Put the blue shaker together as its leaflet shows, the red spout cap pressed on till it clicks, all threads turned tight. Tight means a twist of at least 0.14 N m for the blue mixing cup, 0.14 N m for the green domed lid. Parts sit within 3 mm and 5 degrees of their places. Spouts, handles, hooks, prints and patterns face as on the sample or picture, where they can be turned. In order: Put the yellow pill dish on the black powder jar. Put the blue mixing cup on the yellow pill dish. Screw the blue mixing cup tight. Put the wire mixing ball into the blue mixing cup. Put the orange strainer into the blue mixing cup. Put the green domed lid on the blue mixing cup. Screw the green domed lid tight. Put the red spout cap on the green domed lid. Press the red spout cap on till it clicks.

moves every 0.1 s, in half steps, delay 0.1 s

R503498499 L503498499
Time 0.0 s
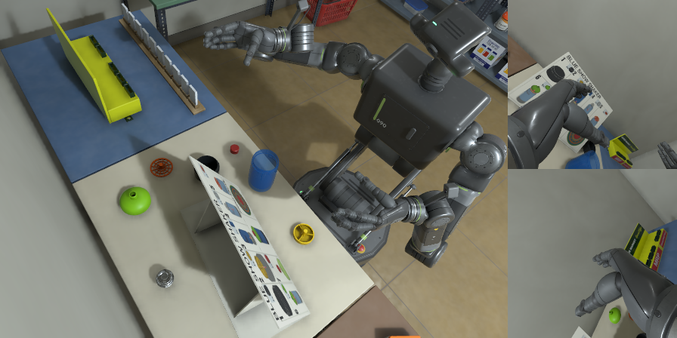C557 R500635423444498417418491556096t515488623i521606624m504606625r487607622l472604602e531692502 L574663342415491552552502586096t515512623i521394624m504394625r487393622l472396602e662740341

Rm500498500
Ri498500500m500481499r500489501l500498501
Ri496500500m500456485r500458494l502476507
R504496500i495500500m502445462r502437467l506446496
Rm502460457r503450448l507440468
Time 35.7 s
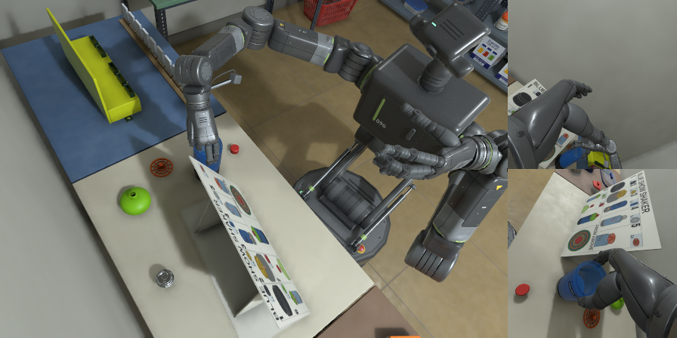C557 R490695393496599512529512405074t516504625i524593626m506592625r490543556l478542551e520656475 L574606343415491552552502586096t515512623i521394624m504394625r487393622l472396602e628686316

R496502522481500495500
R498502516482500496500
R499504508
R502506501496500499500
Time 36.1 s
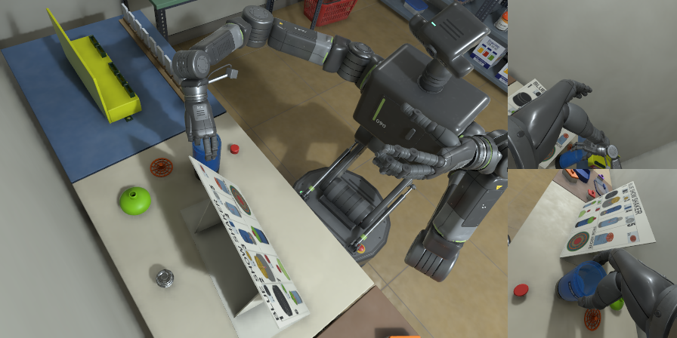C557 R489696396499600501529501404074t516503625i524592626m506592625r490543556l478542551e520659481 L574606343415491552552502586096t515512623i521394624m504394625r487393622l472396602e628686316

hold
hold
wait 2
R503506499
R501512496500504500500t501537495
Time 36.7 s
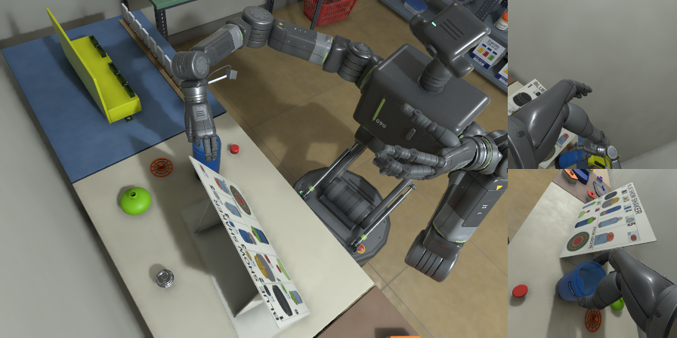C557 R489697396500600500530500404074t516503625i524592626m506592625r490543556l478542551e520660482 L574606343415491551552502586096t515512623i521394624m504394625r487393622l472396602e628686316

R501512496500528500500
R501512498502556501500
R502512501502582501500e515490551
R502512501500594500500e516486549
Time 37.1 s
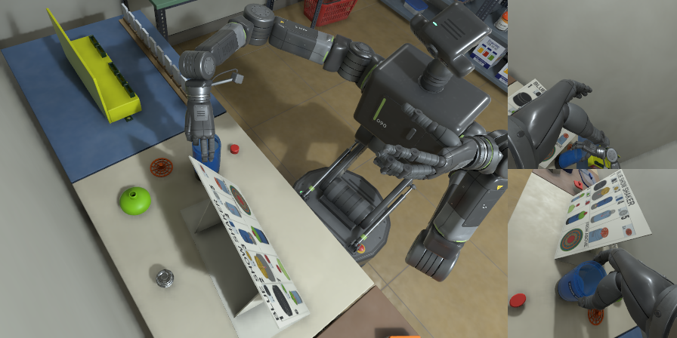C557 R489697395499600500508500400074t516503625i524592626m506592625r490543556l478542551e521660485 L574606343415491552552502586096t515512623i521394624m504394625r487393622l472396602e628686316

R502512501500600500500e514480535
R502512501500602500500
R502510501500604500500
R502512501500606500500
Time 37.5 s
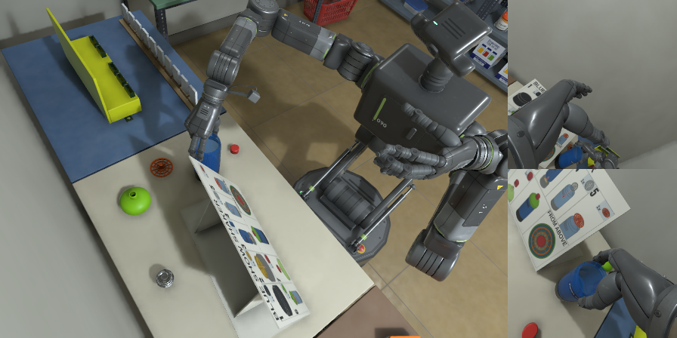C557 R489697395500600500448500415074t516503625i524592626m506592625r490543556l478542551e523656491 L574606343415491552552502586096t515512623i521394624m504394625r487393622l472396602e628686317

R502512501500610500500
R502512501500616500500e490468430
R502510501502620501500e488466412
R502510501502624501500e490468398
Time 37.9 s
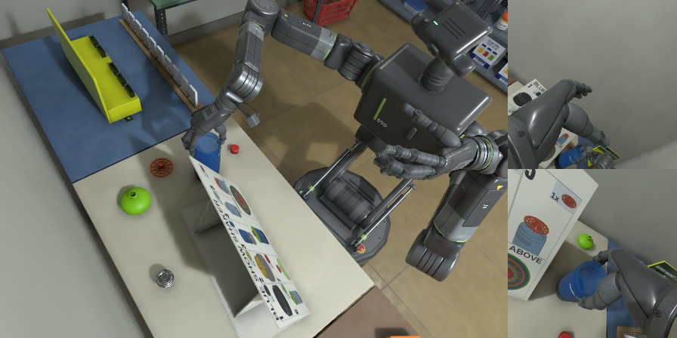C557 R489698395500600499405500469074t515503625i524592626m506592625r490543556l478542551e522652484 L574606343415491551552502586096t515512623i521394624m504394625r487393622l472396602e628686317

R502510501502624501500e493480388
R502510501502624501500e498486386
R502512501503622499500e507476385
R502512501503622499500e522460384 Le502500501
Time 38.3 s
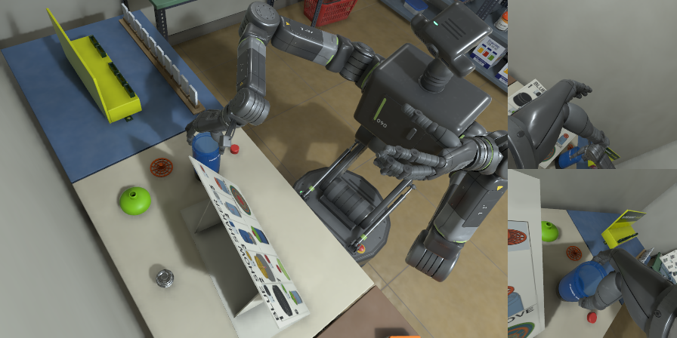C557 R489698395500600499415500553074t514503625i524592626m506592625r490543556l478542551e521646460 L574606342415491551552501586096t515512623i521394624m504394625r487393622l472396602e628686316

R501510503503624499500e530464387
R501510503502624501500e527488395
R501510503500622500500e522506408
R501510503500608500500e525504417
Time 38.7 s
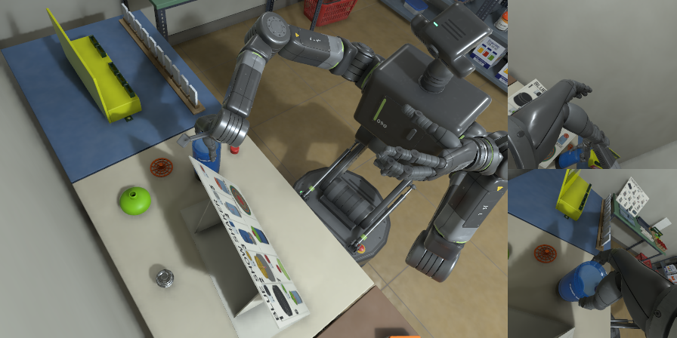C557 R489698395500600500469500595074t515503625i524592626m506592625r490543556l478542551e525641445 L574606342415491551551501586096t515512623i521394624m504394625r487393622l472396602e628686316

R503510503500588500500t503528498i498487500m500486499e528500427 Le500502500
R502502501500554500500t501510500i499496500m500495500e524496449
R502494501500524500500t499500500i500501500m500501500
Rt499499500i500501500m500501500
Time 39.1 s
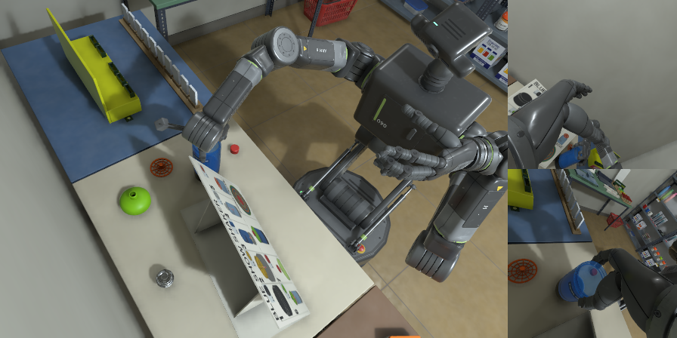C557 R489698395500600500518500598075t515502624i524593625m506593625r490543556l478542551e530640432 L574606342415491551552501586096t515512623i521394624m504394625r487393622l472396602e628686316

R503494503t499499500i500501500m500501500
Rt500499500i500502500m500502500
Rt500494500i500506500m500506500r500499501l500499501e505496491
R502494501t500489499i500509500m500510500r500497503l501498503
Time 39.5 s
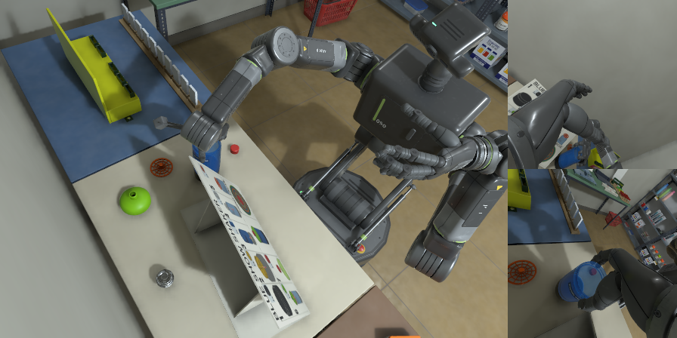C557 R489697395500600500518500598081t515499624i524595625m506595625r490543556l478541551e530640432 L574606343415491552552502586096t515512623i521394624m504394625r487393622l472396602e628686316

R502490501500496500500r500498506l501498505
R502484501500470500500
R504478501500440500500r500500503
R503474503500406500500r500500502l500500502e509440548
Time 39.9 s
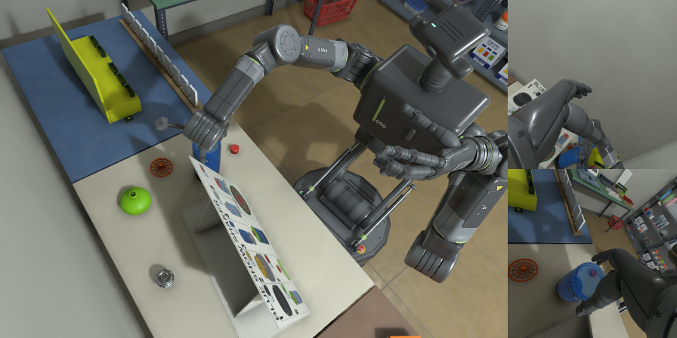C557 R489696395500600500508500600096t514489623i524604625m506604625r490540562l479539556e531638432 L574606342415491551552501586096t515512623i521394624m504394625r487393622l472396602e628686316

R503472503500388500500t501501500r500500502e500448575
R501474503500374500500r500500502l500500502e493458592
R502482501500372500500r500500502e478490609
R501490503500372500500r500500502l500500502e469520623
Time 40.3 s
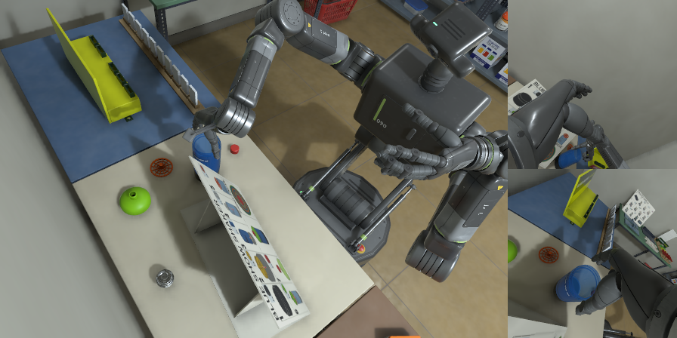C557 R489691395500600500440500580096t515490623i524604625m506604625r490540564l478539558e532628445 L574606342415491552552502586096t515512623i521394624m504394625r487393622l472396602e628686316

R502496501500372500500e466540628
R501498503500374500500e471556628
R501498503500374500500
R501498503500374500500l501500500
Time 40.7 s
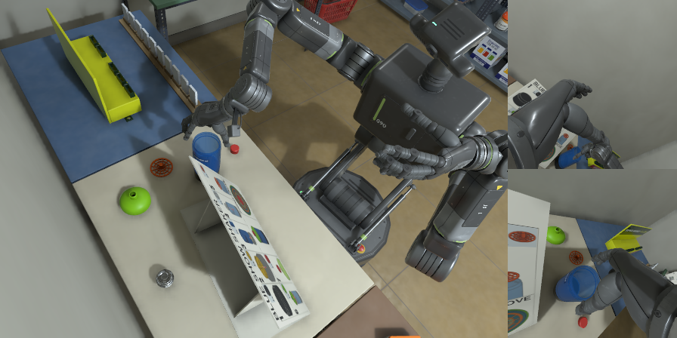C557 R489691395500600500401500510096t515490623i524604625m506604625r490540566l478539559e526633468 L574606343415491552552502586096t515512623i521394624m504394625r487393622l472396602e628686316

R502496501500374500500e499552598
R502498501500388500500
R500498500500408500500
R500500500498444499500
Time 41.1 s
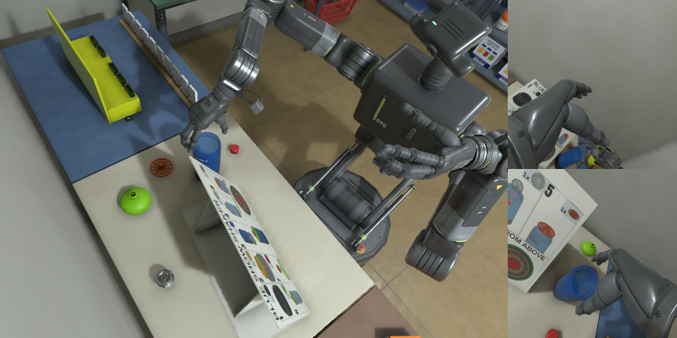C557 R489690395500600501421500438096t515490623i524604625m506604625r490540566l479539559e526643487 L574606343415491552552502586096t515512623i521394624m504394625r487393622l472396602e628686316

R500498500498474499500
hold
R504498500500500500500
hold
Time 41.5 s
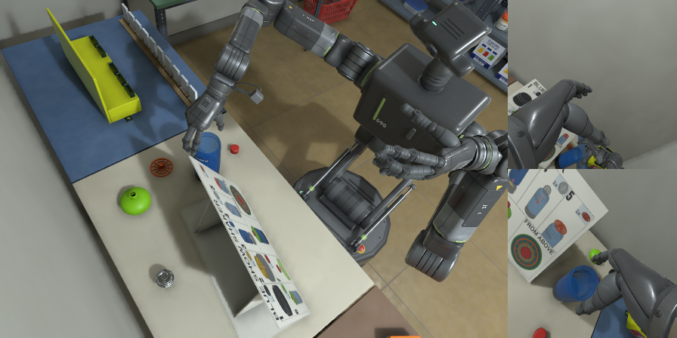C557 R489690395500600500434500425096t515490623i524604625m506604625r490540566l479539559e526647490 L574606342415491551552502586096t515512623i521394624m504394625r487393622l472396602e628686316

hold
R502498501
R503508499
R504524500
R505534498501500498500t500502501i500498500m500497500
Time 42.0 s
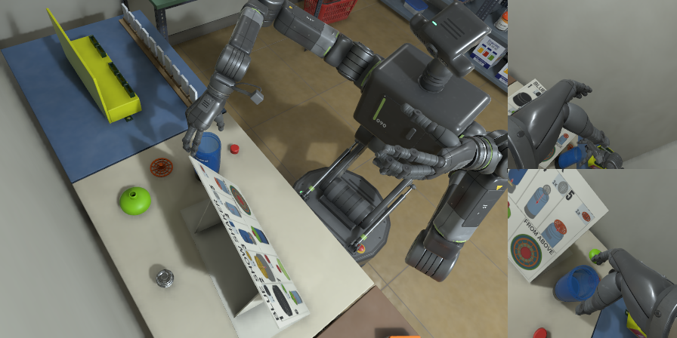C557 R489692395500600500433500426096t515490623i524604625m506604625r490540566l479539559e525647490 L574606343415491551552502586096t515512623i521394624m504394625r487393622l472396602e628686316

R504532500
R503520499t500509501i500495500m500495500
R502508501t500507500i500494500m500495500
Ri500494500m500495500
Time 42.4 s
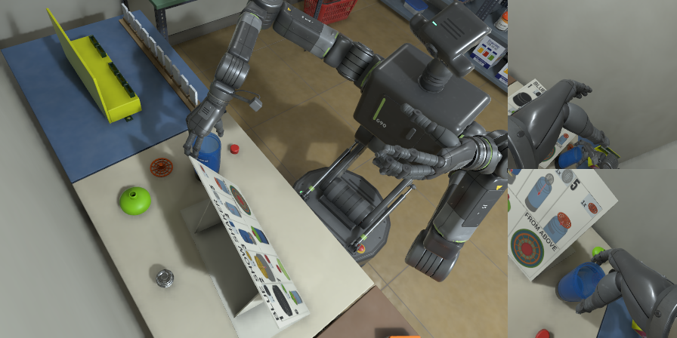C557 R489697395501600500433501425092t515493624i524600625m506601625r490540566l479539559e525649490 L574606343415491551552502586096t515512623i521394624m504394625r487393622l472396602e628686316

Rt499504500i500495500m500495500
Rt499506500i500495500m500495500
Rt500507500i500495500m500495500
Rt500501500i500499500m500495500
